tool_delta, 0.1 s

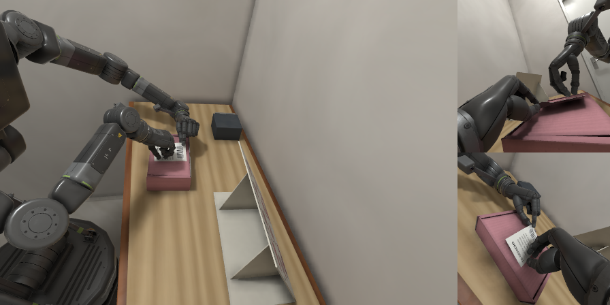R -121 606 637, 7 100 5, 82 -8 57, 5, tips 15 37 125, 24 57 125, 6 57 126, -10 40 66, -21 40 60. L -56 609 722, 12 46 -88, -39 84 39, 0, tips 15 -40 123, 17 -50 125, 6 -45 63, -10 -43 56, -22 -42 50. Base. Camera 716, 12 65 75, 98 -19 0

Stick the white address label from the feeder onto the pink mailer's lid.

R502504512500500500500t500499500m500500500r500500500l500500500 L500500500t501492497i502511496m500500500r500500500l500500500 B500500500
